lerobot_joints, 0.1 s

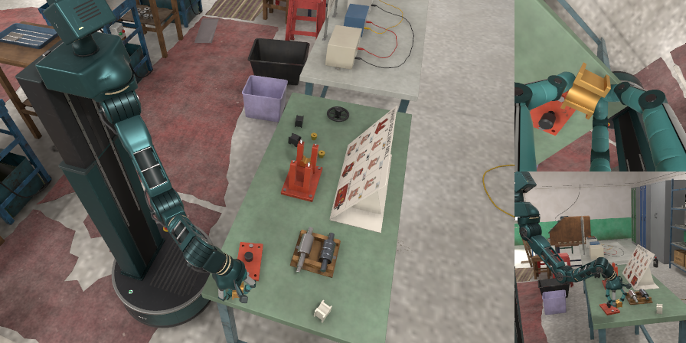R joints 39 40 76 33 -91 132, 542 -295 110, 0 0 -100, -96 -29 0, 22, tips 0 -40 152, 8 5 149, -8 5 151. Torso joints 662. Base. Camera 802 -744 1233, -23 62 -75, 95 32 -2
{"j1.pos": 39.4, "j2.pos": 40.2, "j3.pos": 76.1, "j4.pos": 32.6, "j5.pos": -90.9, "j6.pos": 131.7, "grip.pos": 15, "thumb_x.pos": 0.0, "thumb_y.pos": -39.7, "thumb_z.pos": 152.2, "index_x.pos": 8.3, "index_y.pos": 4.8, "index_z.pos": 149.4, "middle_x.pos": -7.9, "middle_y.pos": 4.6, "middle_z.pos": 150.7, "t1.pos": 662.1, "forward.pos": 0.0, "left.pos": 0.0, "turn_left.pos": 0.0}

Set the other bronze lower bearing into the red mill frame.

{"j1.pos": 38.5, "j2.pos": 40.6, "j3.pos": 78.5, "j4.pos": 33.0, "j5.pos": -93.7, "j6.pos": 132.4, "grip.pos": 5, "thumb_x.pos": 0.0, "thumb_y.pos": -21.9, "thumb_z.pos": 146.6, "index_x.pos": 8.1, "index_y.pos": -4.3, "index_z.pos": 146.7, "middle_x.pos": -2.7, "middle_y.pos": -7.6, "middle_z.pos": 144.8, "t1.pos": 662.2, "forward.pos": -0.1, "left.pos": 0.0, "turn_left.pos": 0.0}
